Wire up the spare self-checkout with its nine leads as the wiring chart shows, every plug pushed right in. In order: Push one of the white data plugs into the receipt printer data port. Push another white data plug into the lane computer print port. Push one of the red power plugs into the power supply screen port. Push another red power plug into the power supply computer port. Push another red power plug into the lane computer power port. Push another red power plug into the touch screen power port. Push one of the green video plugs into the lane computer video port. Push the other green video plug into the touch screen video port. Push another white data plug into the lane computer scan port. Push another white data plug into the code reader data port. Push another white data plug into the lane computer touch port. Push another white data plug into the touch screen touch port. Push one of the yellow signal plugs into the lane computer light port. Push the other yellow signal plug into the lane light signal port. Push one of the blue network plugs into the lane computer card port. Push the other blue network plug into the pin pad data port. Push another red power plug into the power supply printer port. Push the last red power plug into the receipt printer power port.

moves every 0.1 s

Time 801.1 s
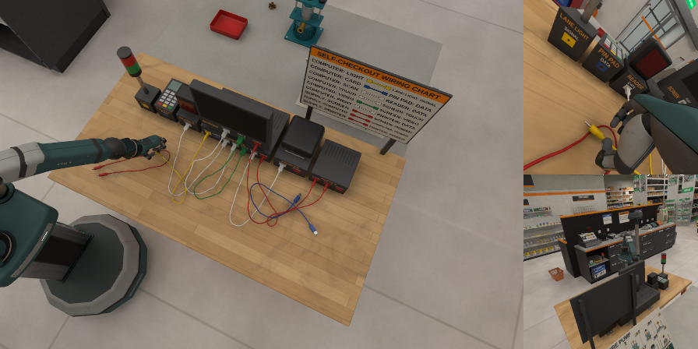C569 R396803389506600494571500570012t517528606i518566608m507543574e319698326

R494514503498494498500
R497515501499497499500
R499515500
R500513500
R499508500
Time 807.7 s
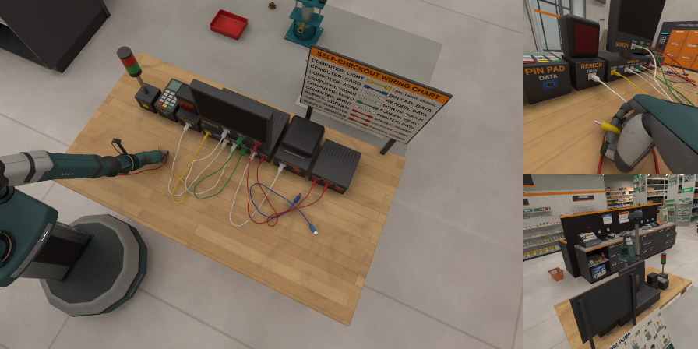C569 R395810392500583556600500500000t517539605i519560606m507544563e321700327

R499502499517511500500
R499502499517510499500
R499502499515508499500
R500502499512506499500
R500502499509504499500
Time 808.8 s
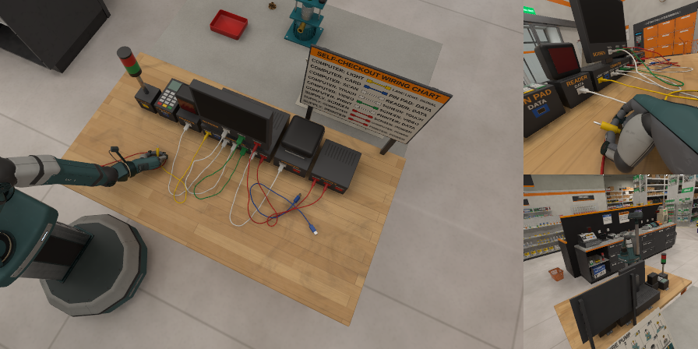C569 R395809393513562577599499484000t517540604i518560606m507545563e324703328

Rt501497501i500499501m500499507
Rt500494502i499501501
Rt500493502i500501501
R500503500t500495501m500500504
Rt501496501m500500505
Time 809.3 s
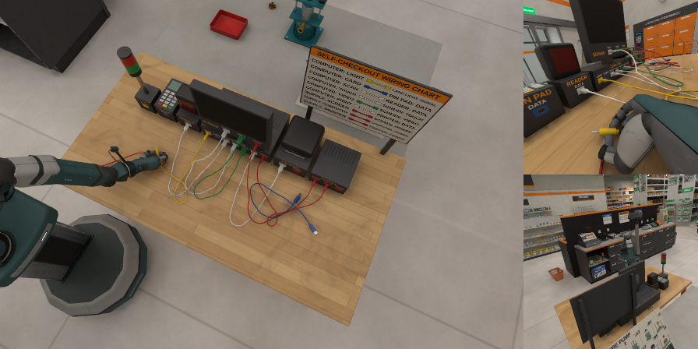C569 R395809393513562577599499484004t517533606i518561607m507544569e324703328

Rm499500506
Ri499501501m499501507
Rt500499500m499501507
Rm500502507
Rt499501500m500502507
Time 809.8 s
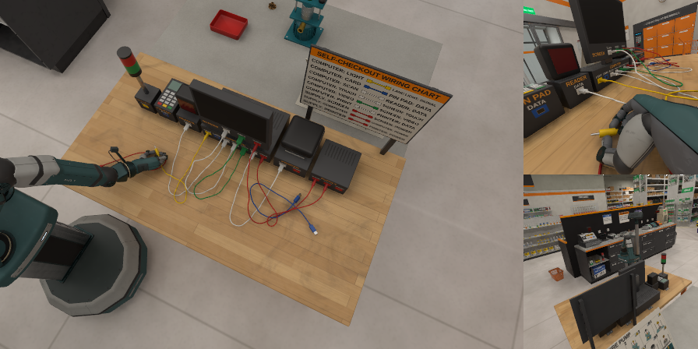C569 R395809392513562577599499484006t518531607i518562608m506542574e324703328

Rm500503506
hold
Rt500502499i500499500
hold
Rm500502503
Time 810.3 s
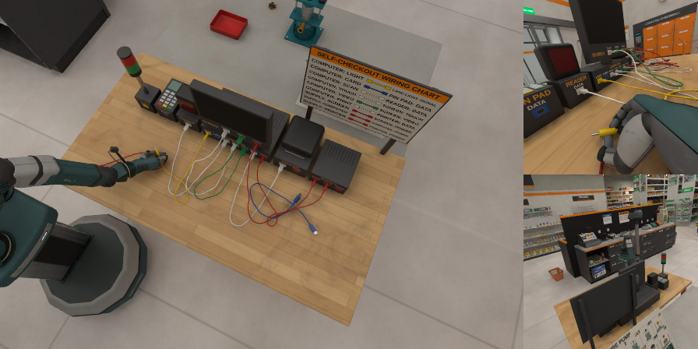C569 R395809392514562577599499484005t517532607i518563609m506543576e324703328

Ri500498499
Rm500502502
hold
Ri500497498m500502500
Rt501507497i502491496m500500498
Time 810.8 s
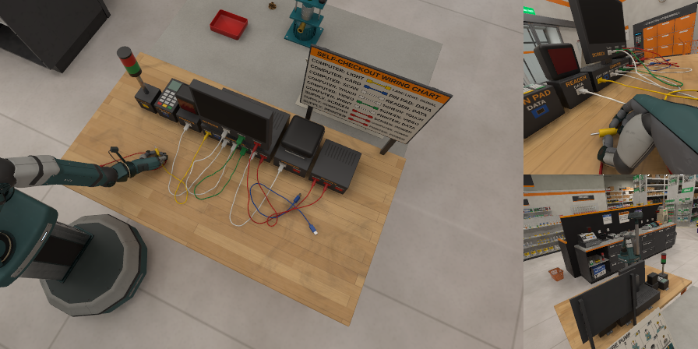C569 R395809392514562577599499484005t517532606i518562608m506544575e324703328

Rt502514493i503486492m500500497
Rt502516491i503484491m500500497
Rt502515492m500500497
Rm501500497
Rm501500497
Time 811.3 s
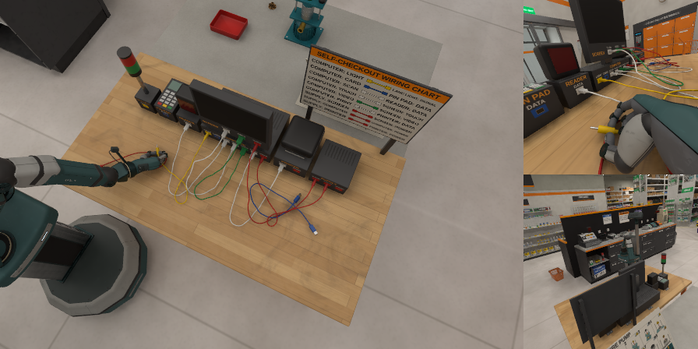C569 R395809392513562577599499484000t517537605i522558606m506543570e324703328

Ri499486493m501500497
R499502501t503514492m500500497
R499495501
R499487501t503515491i501485492m500500497
R500480501
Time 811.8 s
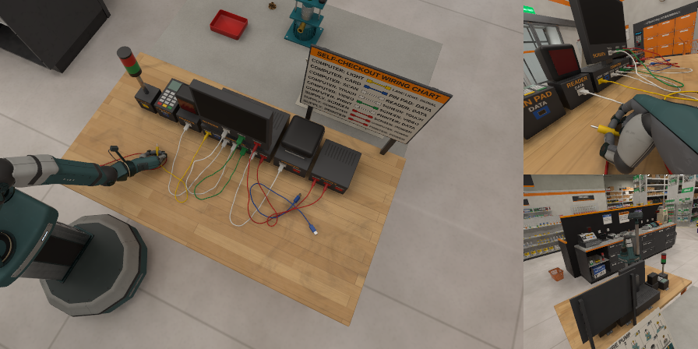C569 R395807393513562577599500484000t517537606i520558607m506543566e323702327

R500479500
R500486500m500501498
R500494500
hold
hold
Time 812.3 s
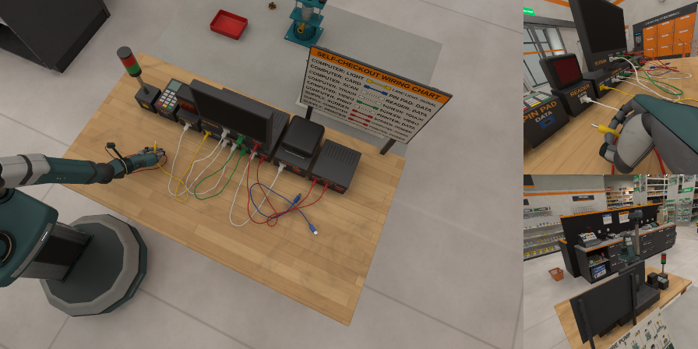C569 R395801393513562578599500483000t518537606i519557607m506544563e320698325

R496496503500500503500
R493491508500501507500
R488483514500501511500
R484479519500501515500
R481475522499502517500
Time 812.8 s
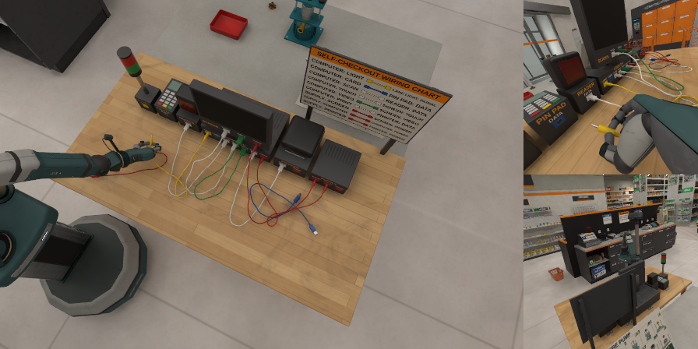C569 R390796398505563578597514482000t518537606i519557607m506544563e315693324

R480475523498502518500
R479480524497503518500
R479487525496503518500
R479497525495504518500
R479506525494505517500
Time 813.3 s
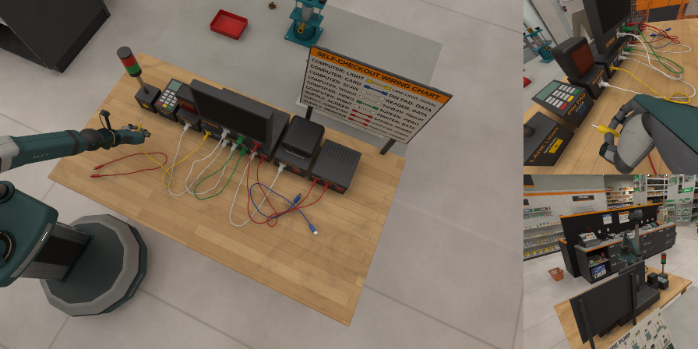C569 R379787410489566574587543475000t518537606i519557607m506544563e308690326

R478513526494505517500
R479517526493505515500
R484517526493505513500
R490516526495504510500
R498515526497502506500
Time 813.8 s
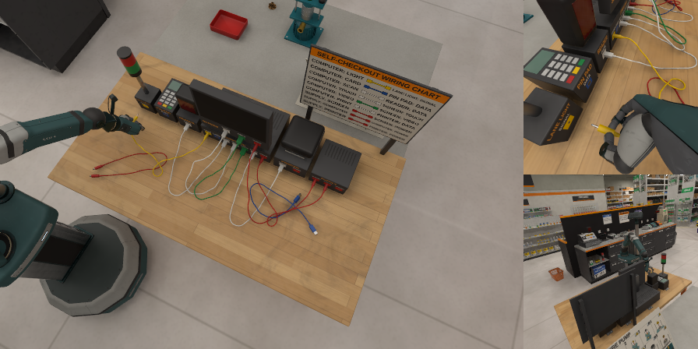C569 R370795423478570568571559462000t518537606i519557607m506544563e310699337

R504514524498500503500
R507511521
R507508517
R504504509
hold
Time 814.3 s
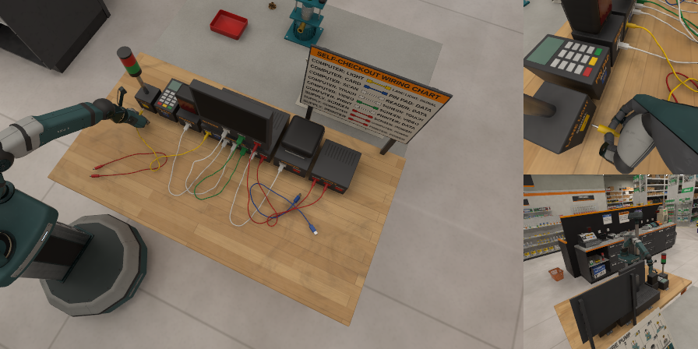C569 R373801432476571566569560460000t518537606i519557607m506544563e314708344

R500499500
hold
hold
hold
R502499503500498499500t502517489i503484490m500501499
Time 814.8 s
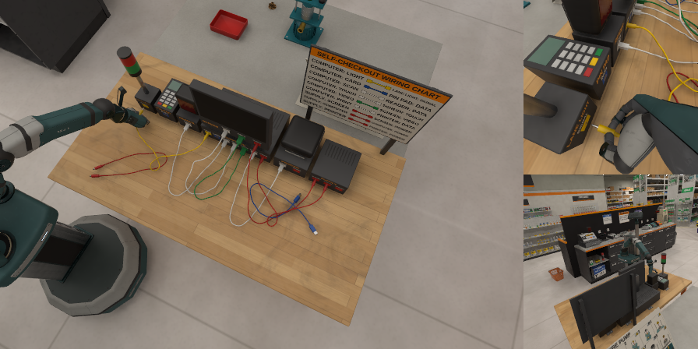C569 R373801433476571567569560461000t518537606i519557607m506544563e314708344

R503498506500497498500t503519488i504482489
R503498506t503520487i504481488
R502499503500499500500
R501500502
R500502501
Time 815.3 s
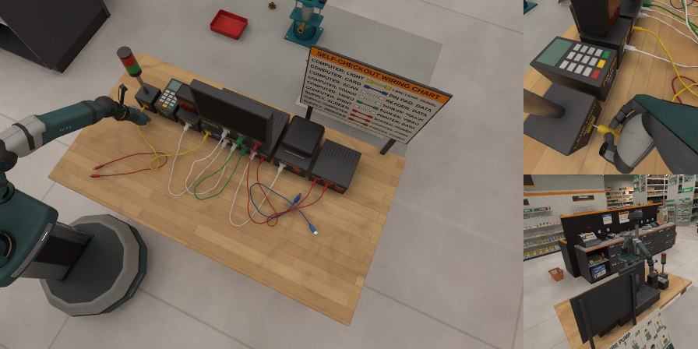C569 R374800435475571566571559463000t518537606i518557607m506545562e315710345

hold
R500502500
R501502500
R501503500
R500502500
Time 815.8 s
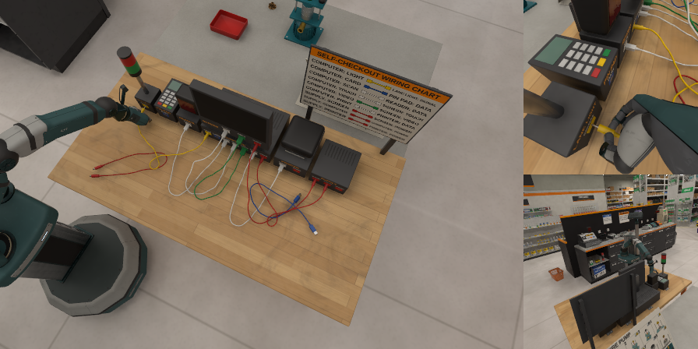C569 R374802435475571566571559463000t518537606i518557607m506545562e315711345

R500502500
R501500500
R502498500500500500500
R501497501
R499498502
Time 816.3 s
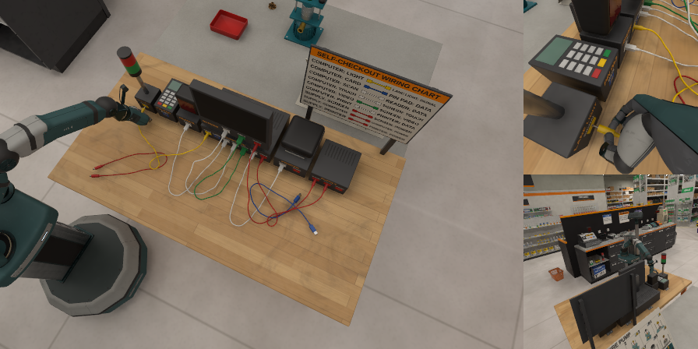C569 R374801435475571566571559463000t518537606i518557607m506545562e315711346

R498499502
R498499502500499500500
R500499501
R502499501
R502499501
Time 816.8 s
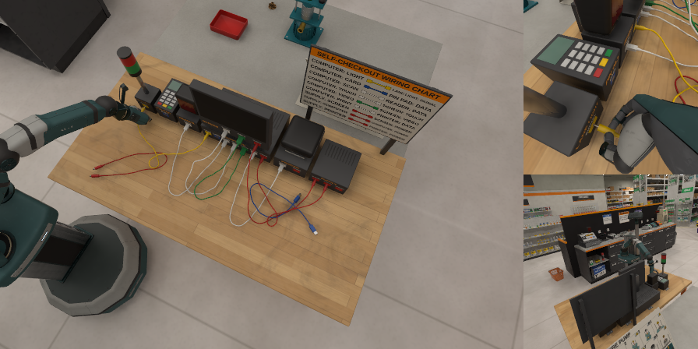C569 R374801436475571565572559463000t518537606i518557608m506545562e315711346

R501499502
hold
hold
hold
R501498501t503525481i506476481
R501497501t503526479i506475479
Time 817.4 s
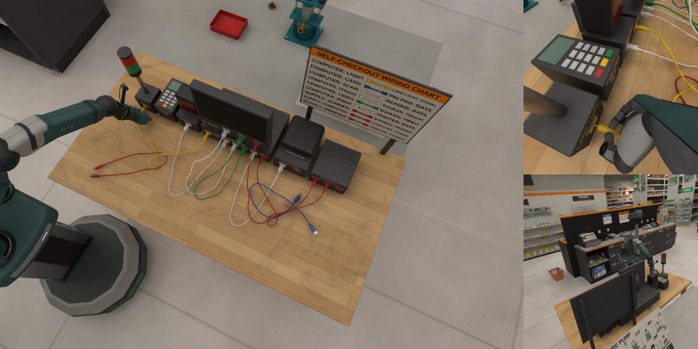C569 R374801436475571565572559463000t518537606i518557608m506545562e315711346

R502497502t504527479i507474478
R502497503
R502497504
R502498505
R502498506
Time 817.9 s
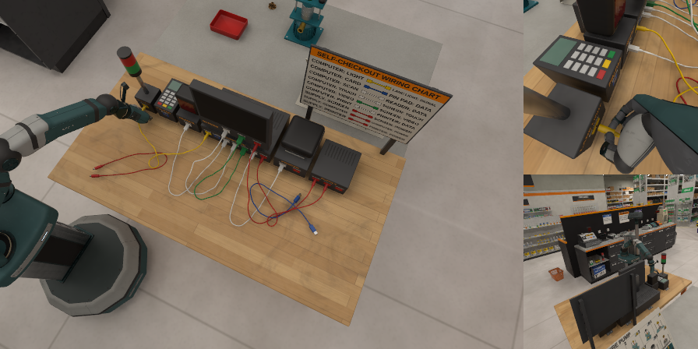C569 R375801437475571565571559463000t517538606i518558608m506545562e315712346

R503498507
R503498508
R503497509
R503498509
R502498507
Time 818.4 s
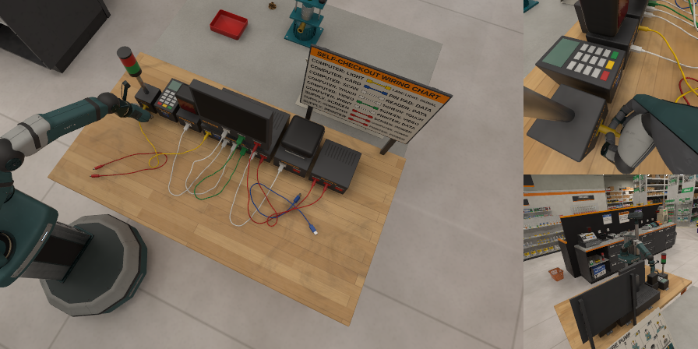C569 R375801439475571565571560463000t516538606i518558608m506545562e316714348

hold
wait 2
R502498504t503515491i503484491
R501499502t500499500i500499500
R500500501t500498500i500502500
Rt500496500i499504500
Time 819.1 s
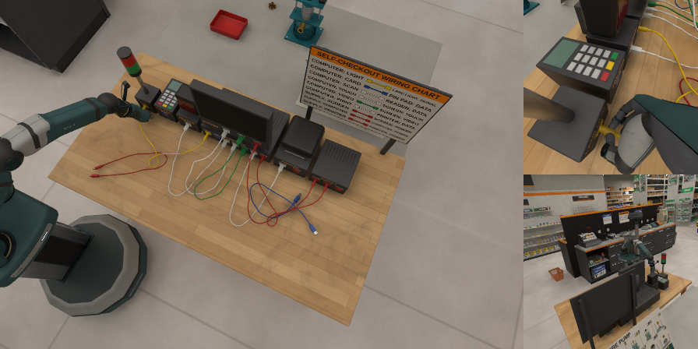C569 R376801439475571566571559463001t516536606i518559609m506545562e316714347

Rt501493500i499506499m500499503
R500499500t501492500i499506499m500499506
R502495497t501495500i499503499m500500507
R503491492500501500500t501499500i500501500m500500506
R500489486i500499500m500500505
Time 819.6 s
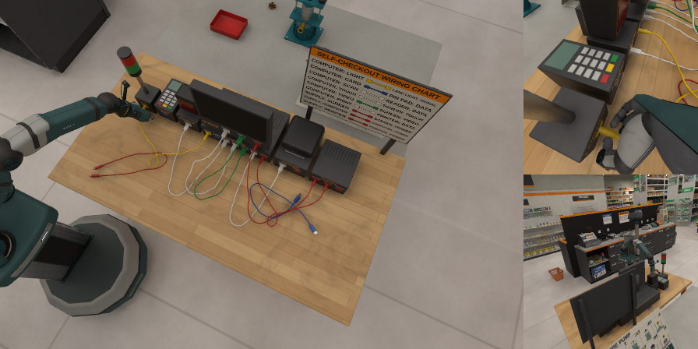C569 R376799438475571566572559463011t517529606i517565607m506545569e316713346

R495489482500502500500m500499505
R493491482m500500502
R494494485m500500502
R496497492m500500501
R498499497
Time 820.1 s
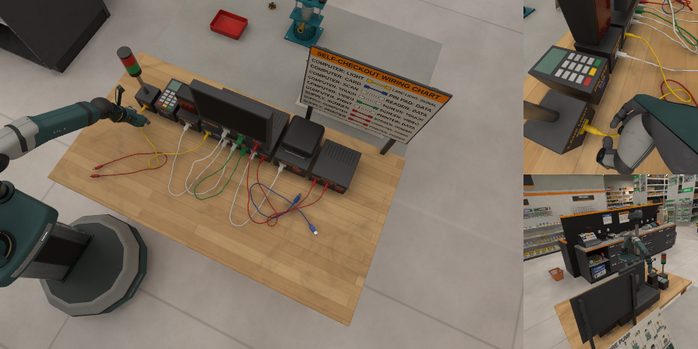C569 R374795430477571566571559462009t517530606i518565607m506544574e313705341

hold
hold
R497493494t500496500i500503500
R494487487
R489481477500501500500
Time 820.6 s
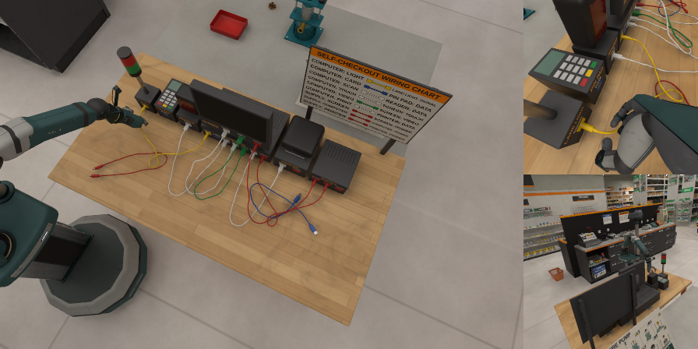C569 R372792427477571566571559462013t517527606i518567607m506544574e312702339

R486480471500502500500
R487483473
R490490479
R495496489
hold
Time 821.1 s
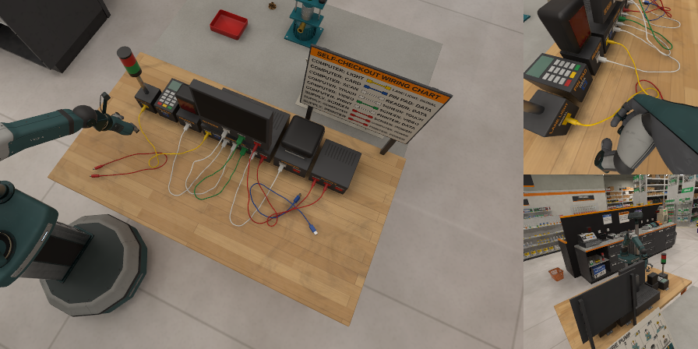C569 R367786416478571567570559460014t517526606i518568608m506544574e306692330

hold
hold
Rt500499502i499502503
Rt501494509i498509511
Rt500481517i497523517
Rt499469516i498530513
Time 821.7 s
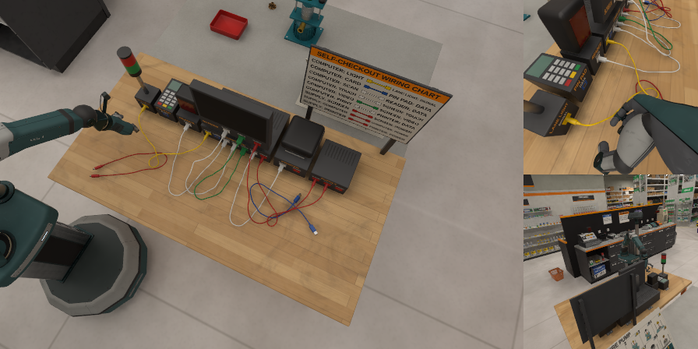C569 R367786417478571567570559460026t518520615i515578619m506544574e306692330

Rt500469508i500524505
Rt499480501i501515499
Rt498490499i501507499
hold
hold
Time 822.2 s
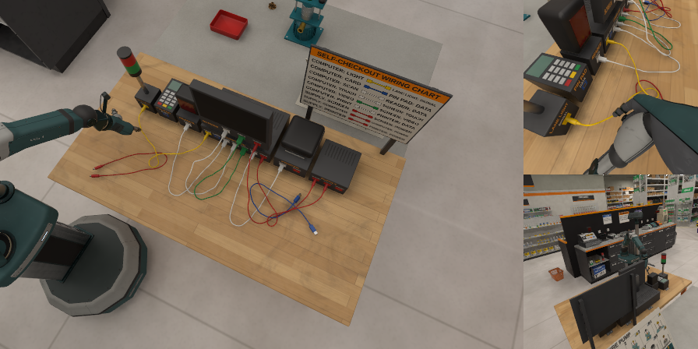C569 R367786417478571567570559460072t515488623i515606624m506544574e306692330

hold
R504499494499498499500t500511501i500489502
R509499487499495497500t500514502
R516498478498491494500t500515501i500487501
R522497472497487492500t500512500i500489500
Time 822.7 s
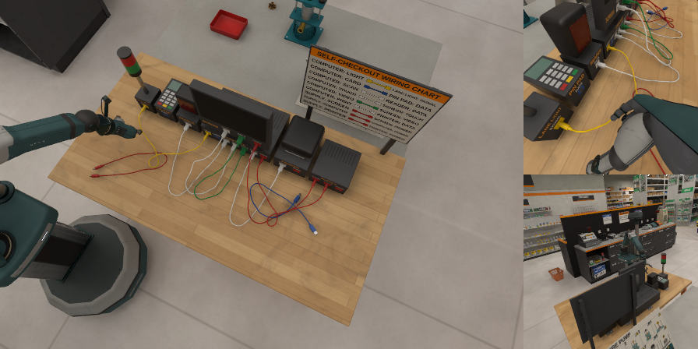C569 R372785410476574563577554466050t515502625i515592626m506544574e307691328

R525496467495485491500t500510500i500489500
R526496465495485490500t500512500i500489500
R527496465494485490500t500512500i500489500
R527497465494485490500t500510500i500489500
R527496466493485490500t500509500i500488500
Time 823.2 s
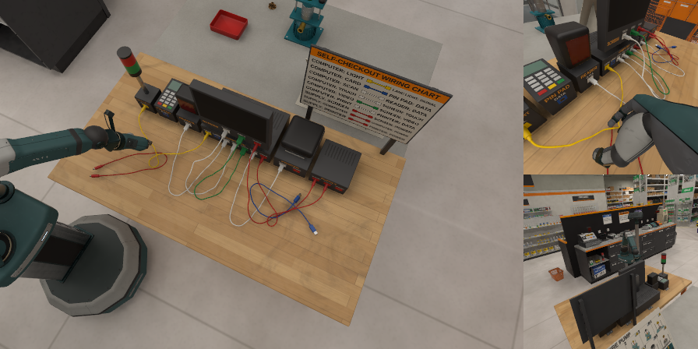C569 R385784392475584548592536484026t515518625i515575626m506544574e310689321

R526496466493486490500t500508500i500494500
R525496466493486490500t500502500i500494500
R524497466492486490500t500504500
R523497468492486491500t500503499i500495499
R522497471492488492500t500501500i500499500
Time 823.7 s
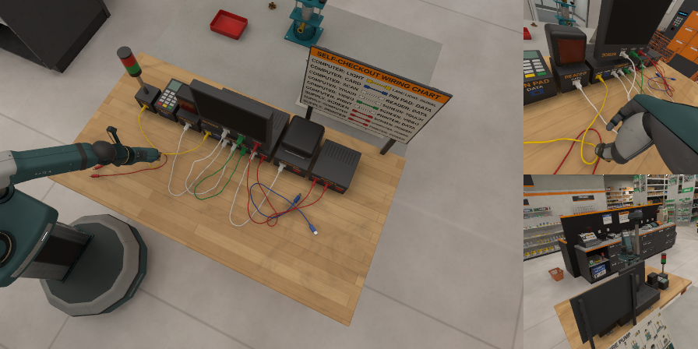C569 R397783375481593530598519505015t515525624i516567625m506544574e312688315

R517498478494491494500t500501500
R511498484496493495500
R505499492
R502499496499499499500
hold
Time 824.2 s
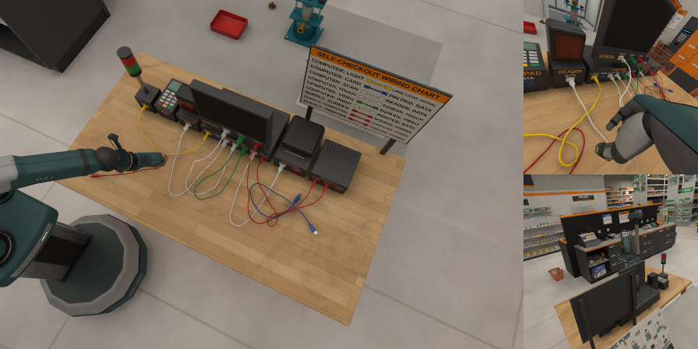C569 R402782370484596523598514512015t515526625i516568626m506544574e313688313

hold
hold
B505500500
B513500500
B524500500
B534500500
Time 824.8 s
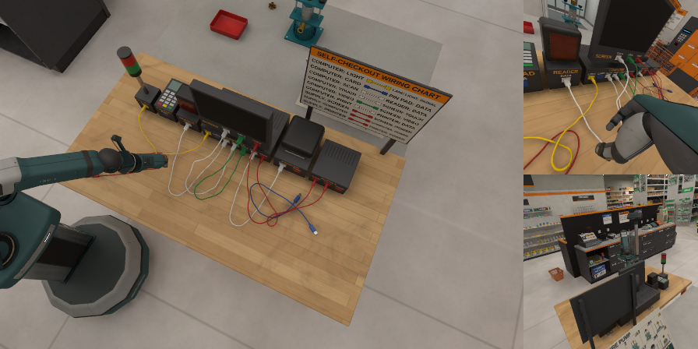C569 R406782368484596523598514512015t515526625i516568626m506544574e318688310

B543500500
B551500499
B558500499
B564500499
B568500500
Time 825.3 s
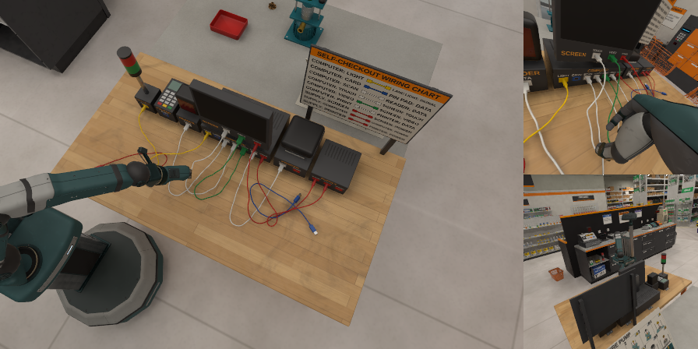C569 R430782356484596523598514512015t515526625i516568626m506544574e342688299

B571500500
B572500500
B572500499
R500500500 B571500499
B567500499
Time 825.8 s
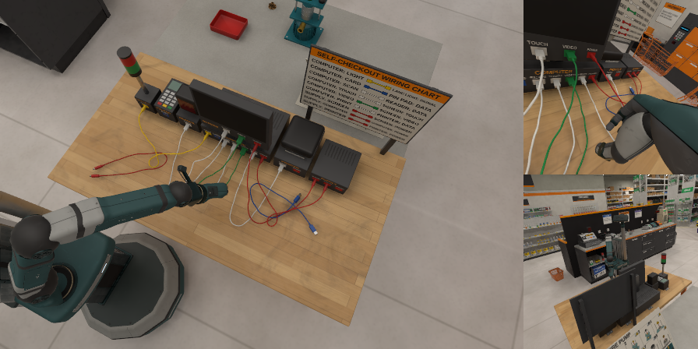C569 R464782340484596523598514511015t515526625i516568626m506544574e375688283

B563500500
B557500500
B550500500
B541500500
B532500500
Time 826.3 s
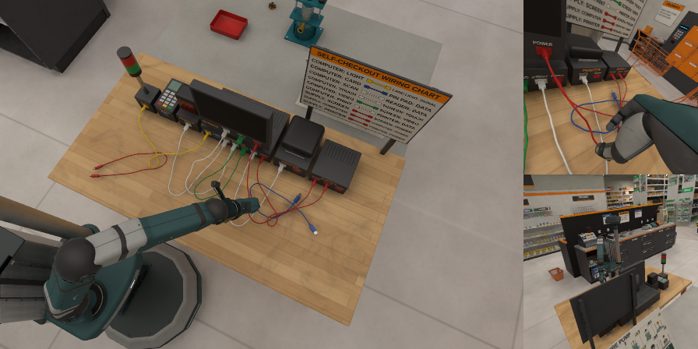C569 R489782327484596523598514511015t515526625i516568626m506544574e401688271

B523500500
B512500499
hold
hold
hold
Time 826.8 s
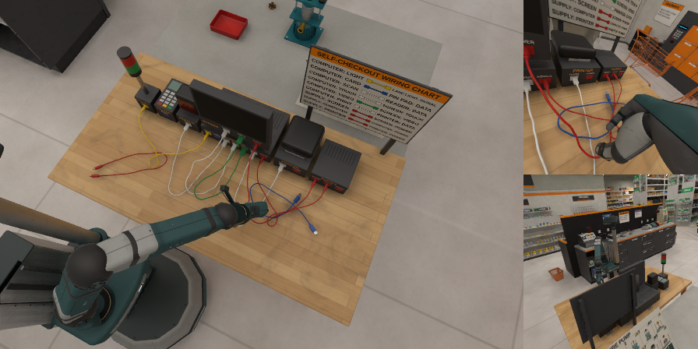C569 R495782325484596523598514511015t515526625i516568626m506544574e406688268

hold
R507501497499498499500
R516501495497496497500
R528503490495493496500
R537505487493491494500
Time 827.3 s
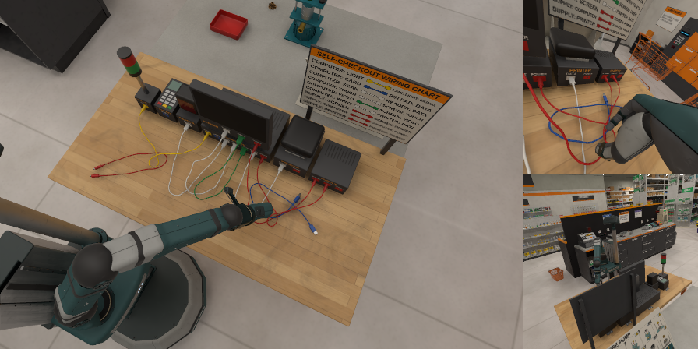C569 R501783322486597519598511516015t515526625i516568626m506544574e410690268

R543506485492490493500
R546507484491489492500
R547509483491488492500
R547512483490488492500
R546515483490488493500
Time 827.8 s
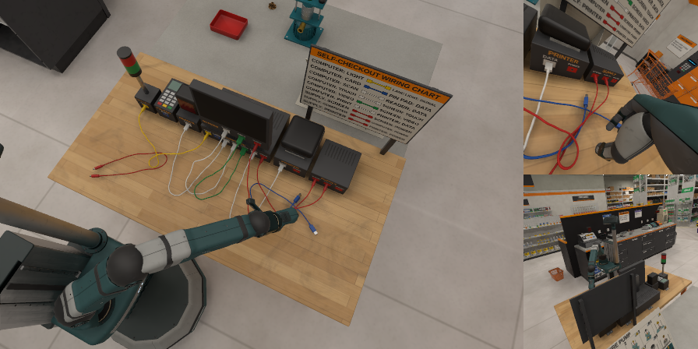C569 R524787314496600501594503535015t515526625i516568626m506544574e424702269

R545517484490488493500
R542517484491489493500
R538515486492490493500
R529512489493492494500
R519508493495494496500
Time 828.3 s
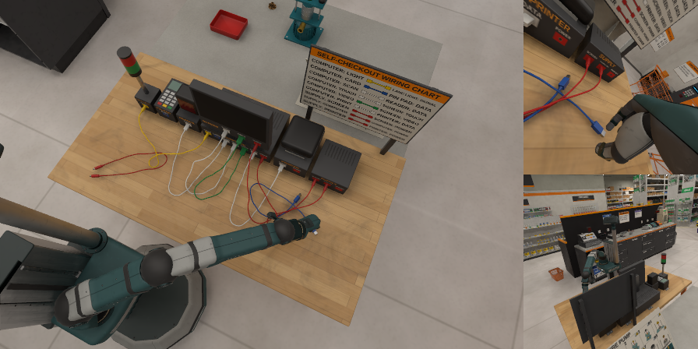C569 R545795306508599485586501551015t515526625i516568626m506544574e437720269

R510504496
hold
hold
R500499499
hold
hold
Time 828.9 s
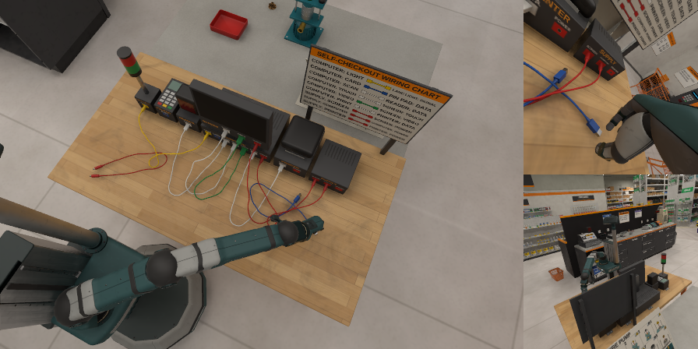C569 R548796305510598484585500553015t515526625i516568626m506544574e438723269

R501503506501501500500
R503507511502501501500
R504511514502501501500
R504513514502501501500
R503513510
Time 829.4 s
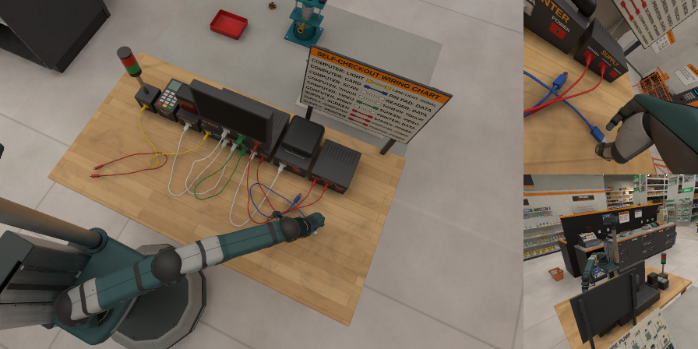C569 R549800310508599486586500552015t515526625i516568626m506544574e440729271

R502513505
R500512502
R500511501
R500507500
R500503500
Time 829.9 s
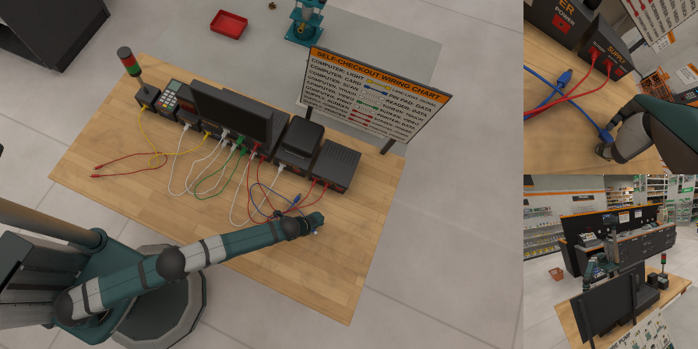C569 R550805312508599487586500552015t515525625i516567626m506544574e441733272

hold
hold
Rt500506500i500494500
hold
Ri500493500
Rt500506500i501492500
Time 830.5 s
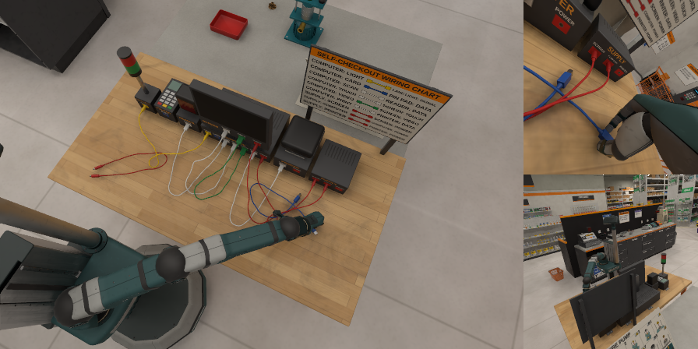C569 R550805312509599487586499552007t515531625i515563626m506544574e441733272

R499502499t500505500i501493500
Rt500505499i501492499
Ri501493498
Rt501510496i502486495m500500498
Rt502517494i504481492m500500497
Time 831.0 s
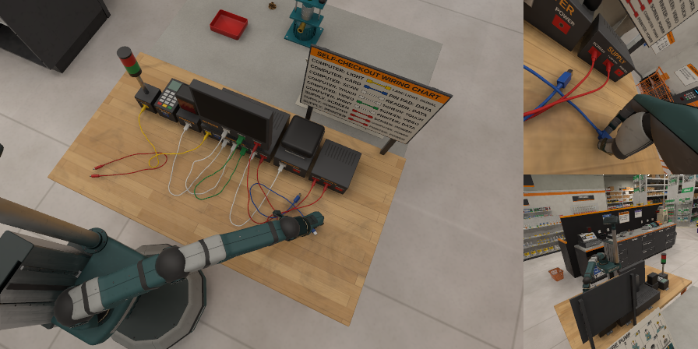C569 R550805312509599487586499552003t515533624i516558626m506544573e441732272

Rt502520493i504480492
Rm500500497
Rm500500497
Rt503519493m500500497
Rt504519493m500500497
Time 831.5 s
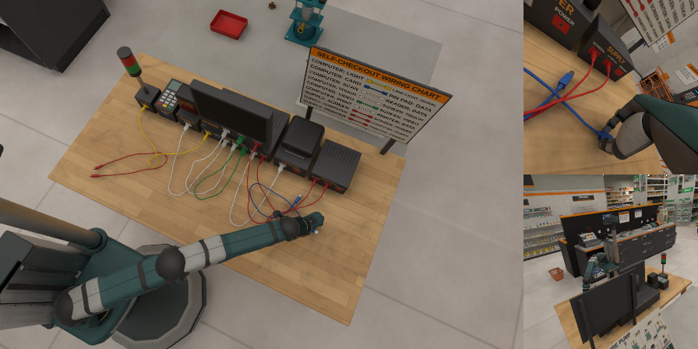C569 R550805312509599487586499552001t514534624i519557626m506544569e441732272

hold
Rt505518494m500500497
R500498500
R500489500m500500497
R498477499499498498500t505516495i499484494m500500497
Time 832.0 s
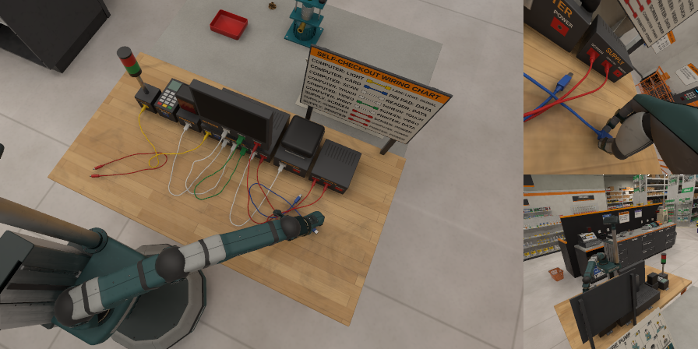C569 R550802312509599486585500552002t515534624i520558626m506544565e441732272

R494468497497494494500t504511497i498489496m500501498
R491466496496491490500t504509498i498491497m500501498
R489470496495489487500i500491497
R488473495494489486500t501510497
R488474494493489485500
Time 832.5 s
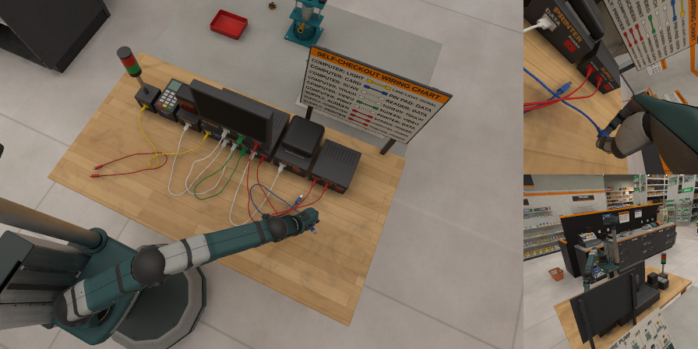C569 R546787309531593482574488566003t518533625i516558626m506545562e432713269

R488475494492489485500
R488476494492490485500
R488476494492490485500
R488476494491491485500t499509497
R488476494491492485500
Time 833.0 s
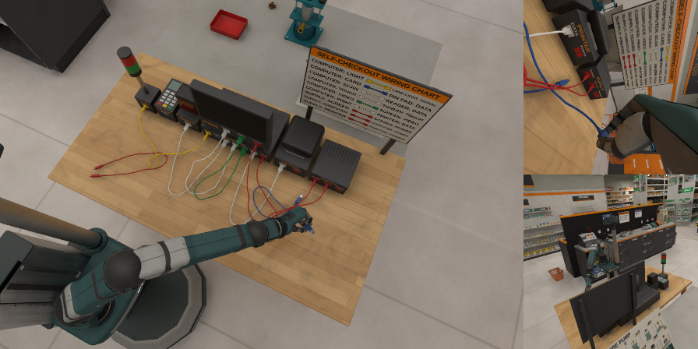C569 R540773306559577477556481580003t518533624i516558626m506545562e422699266

R488476494491492485500
R489476494491493484500
R489475494490493484500
R489474494490494484500
R489471493490495484500
